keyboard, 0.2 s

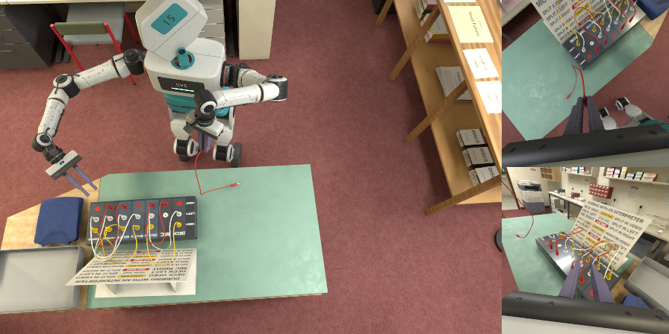R -627 1308 411, 63 49 -60, -69 0 -72, 26. L -154 1176 550, -10 98 -18, -88 0 48, 11. Base. Camera 1507, 2 93 37, 100 -2 0

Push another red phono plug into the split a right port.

L> a26 r37 k6 e5 j3 x10
